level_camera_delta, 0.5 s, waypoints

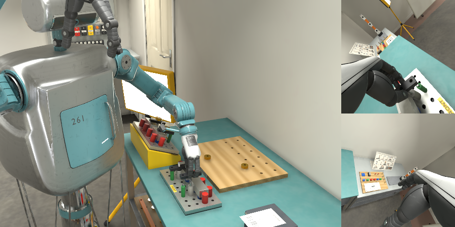R -141 106 597, 0 100 0, 84 0 -54, 96, tips 15 -12 123, 21 106 124, 4 106 125. L 62 656 1074, 0 100 0, -33 0 94, 14, tips 16 -30 124, 24 -59 125, 6 -60 125. Base. Camera 767, -1 37 93, 100 2 0

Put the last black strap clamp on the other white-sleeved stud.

R500500500500500500500 L501506499496496502486t503476491i498513495m500511495 B500500500
